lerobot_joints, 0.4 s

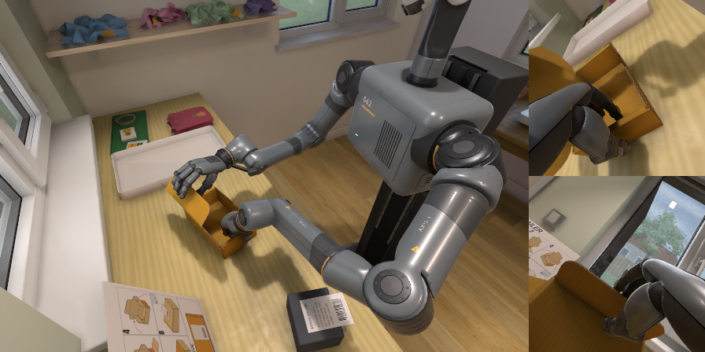R joints 9 23 -26 111 3 -20 22, 637 -79 219, 70 35 -62, 55 29 78, 35, tips 17 21 124, 26 73 125, 6 72 125, -15 73 121. L joints 59 46 -82 108 51 -44 27, 516 -16 50, -3 5 -100, -54 84 6, 14, tips 17 -24 124, 25 -68 125, 6 -42 71, -13 -41 65. Torso joints 681. Base. Camera 565 489 783, -19 -70 -69, -96 28 -2
{"right_j1.pos": 9.3, "right_j2.pos": 23.4, "right_j3.pos": -25.5, "right_j4.pos": 110.7, "right_j5.pos": 3.0, "right_j6.pos": -20.1, "right_j7.pos": 21.9, "right_grip.pos": 37, "right_thumb_x.pos": 16.6, "right_thumb_y.pos": 20.8, "right_thumb_z.pos": 123.9, "right_index_x.pos": 25.9, "right_index_y.pos": 72.6, "right_index_z.pos": 125.0, "right_middle_x.pos": 5.6, "right_middle_y.pos": 72.3, "right_middle_z.pos": 124.7, "right_ring_x.pos": -14.9, "right_ring_y.pos": 72.7, "right_ring_z.pos": 120.9, "left_j1.pos": 58.6, "left_j2.pos": 46.1, "left_j3.pos": -81.7, "left_j4.pos": 107.8, "left_j5.pos": 51.1, "left_j6.pos": -43.5, "left_j7.pos": 26.5, "left_grip.pos": 14, "left_thumb_x.pos": 16.7, "left_thumb_y.pos": -24.5, "left_thumb_z.pos": 123.8, "left_index_x.pos": 25.4, "left_index_y.pos": -67.6, "left_index_z.pos": 124.9, "left_middle_x.pos": 5.6, "left_middle_y.pos": -41.8, "left_middle_z.pos": 70.7, "left_ring_x.pos": -13.2, "left_ring_y.pos": -40.5, "left_ring_z.pos": 65.0, "t1.pos": 681.1, "forward.pos": 0.0, "left.pos": 0.0, "turn_left.pos": 0.0}

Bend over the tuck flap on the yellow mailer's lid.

{"right_j1.pos": 9.5, "right_j2.pos": 23.5, "right_j3.pos": -25.5, "right_j4.pos": 110.4, "right_j5.pos": 3.2, "right_j6.pos": -20.0, "right_j7.pos": 22.0, "right_grip.pos": 37, "right_thumb_x.pos": 16.8, "right_thumb_y.pos": 20.9, "right_thumb_z.pos": 124.0, "right_index_x.pos": 25.4, "right_index_y.pos": 73.0, "right_index_z.pos": 125.1, "right_middle_x.pos": 5.6, "right_middle_y.pos": 72.6, "right_middle_z.pos": 124.8, "right_ring_x.pos": -14.8, "right_ring_y.pos": 73.0, "right_ring_z.pos": 120.8, "left_j1.pos": 58.5, "left_j2.pos": 45.7, "left_j3.pos": -81.9, "left_j4.pos": 107.0, "left_j5.pos": 51.6, "left_j6.pos": -43.3, "left_j7.pos": 26.1, "left_grip.pos": 16, "left_thumb_x.pos": 16.1, "left_thumb_y.pos": -24.2, "left_thumb_z.pos": 123.8, "left_index_x.pos": 26.0, "left_index_y.pos": -67.2, "left_index_z.pos": 125.2, "left_middle_x.pos": 5.6, "left_middle_y.pos": -45.7, "left_middle_z.pos": 81.3, "left_ring_x.pos": -13.3, "left_ring_y.pos": -40.4, "left_ring_z.pos": 66.7, "t1.pos": 680.6, "forward.pos": 0.0, "left.pos": 0.0, "turn_left.pos": 0.0}
